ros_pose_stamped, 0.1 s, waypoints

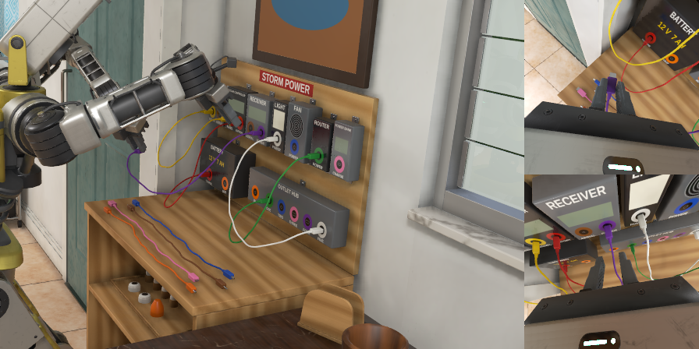R 573 -10 301, 65 0 -76, -1 -100 0, 27. L 402 209 189, 54 34 -77, 53 -84 0, 17. Base. Camera -330 -1586 665, 52 81 -27, 85 -52 7
right_pose: {position: {x: 0.5729, y: -0.0101, z: 0.3009}, orientation: {x: 0.938, y: -0.003, z: 0.346, w: 0.001}}
right_gripper: {position: 0.0269}
left_pose: {position: {x: 0.4020, y: 0.2085, z: 0.1891}, orientation: {x: -0.903, y: -0.262, z: -0.326, w: 0.094}}
left_gripper: {position: 0.0167}
base: {forward: 0.0000, left: 0.0000, turn_left: 0.000}

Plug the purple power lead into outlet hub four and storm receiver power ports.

right_pose: {position: {x: 0.5740, y: -0.0107, z: 0.3012}, orientation: {x: 0.938, y: -0.003, z: 0.347, w: 0.001}}
left_pose: {position: {x: 0.4031, y: 0.2082, z: 0.1894}, orientation: {x: -0.903, y: -0.261, z: -0.328, w: 0.097}}
left_gripper: {position: 0.0000}
base: {forward: 0.0000, left: 0.0000, turn_left: -0.014}
